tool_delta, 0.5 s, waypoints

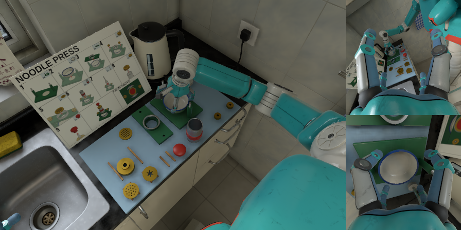R -3 686 541, -16 96 22, 9 -20 98, 106, tips 0 -60 123, 60 0 123, 0 60 123, -60 0 123. L -253 430 22, 79 14 59, 60 -34 -73, 126, tips 0 73 123, 73 0 123, 0 -73 123, -73 0 123. Base. Camera 771, -1 83 55, 100 1 0

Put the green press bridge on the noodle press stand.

R536474472488520501489t500506500i493500500m500494500r506500500 L500500500 B500500499
